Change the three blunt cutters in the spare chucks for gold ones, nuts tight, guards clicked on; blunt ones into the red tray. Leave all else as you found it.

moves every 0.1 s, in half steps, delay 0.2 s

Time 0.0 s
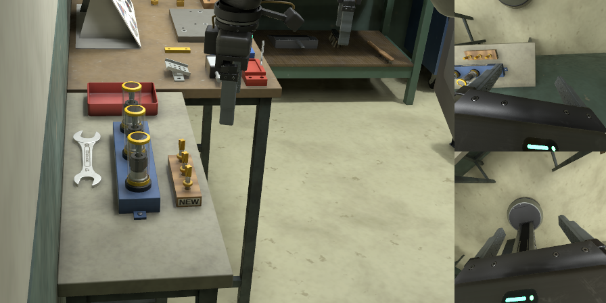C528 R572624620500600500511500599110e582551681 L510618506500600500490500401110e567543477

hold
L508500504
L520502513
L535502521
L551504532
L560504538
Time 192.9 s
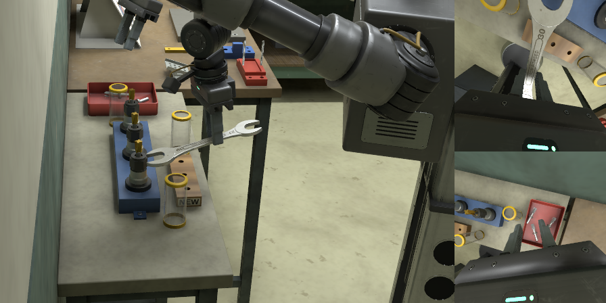C528 R451652656465590475441500581034e528580704 L506664565514599501466504594021e490567509

L490500507
L482500503
L473502497
L471502501501496502500
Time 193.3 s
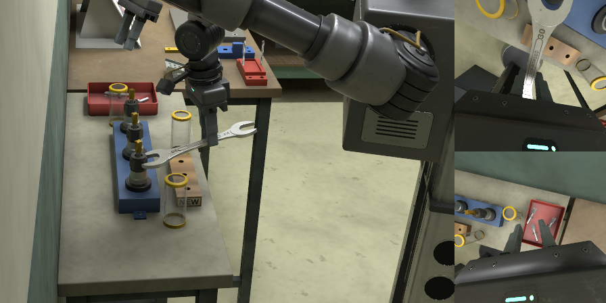C528 R451653656465590475441500581034e528580704 L503665565514599500465505594021e490567510

L478502507501492502500
L486500505
R501500502
hold
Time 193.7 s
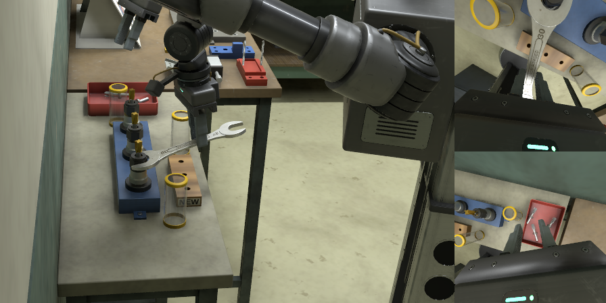C528 R451653656465590475441500581034e528580704 L499666565514599501462505592021e489569509

hold
L505498484501516502500
L511498464500532500500
L509498456498538501500
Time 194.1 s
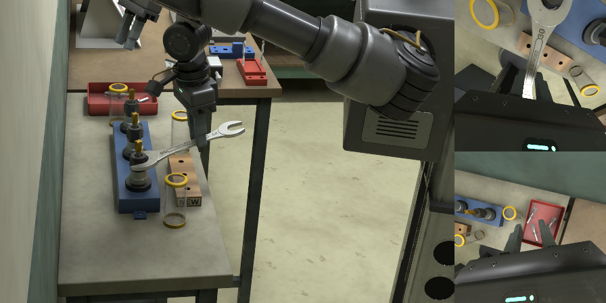C528 R451653656465590475441500581034e528580704 L499666564514599501465504594021e489569508

L507498452498540501500
L503498450498538501500e511486477
L500498450497538500500e511486477
L496498448497538500500e509490476
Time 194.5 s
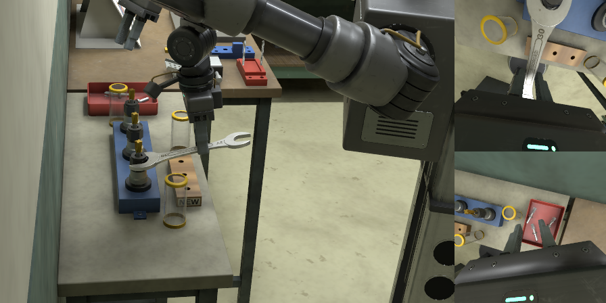C528 R451653656465590475441500581034e528580704 L501666555513599497495503600021e490567503

L492498446497538500500e508492474
L490498446496538501500e508490474
L485498446497538502500e509492476
L481498447497538502500e509492476
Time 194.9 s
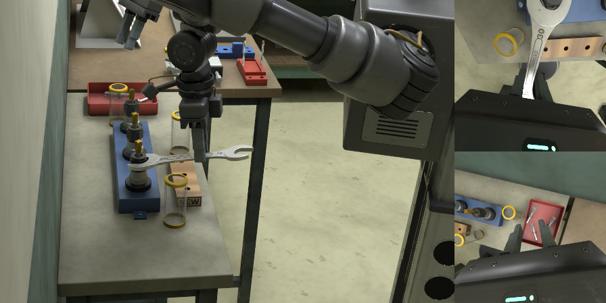C528 R451653656465590475441500581034e528580704 L500666548513599494520503598021e492566497

L476498448497536502500e510492480
L472498446496538501500e510492480
L468498447495538504500e510494480
L465500449495536504500e509494481
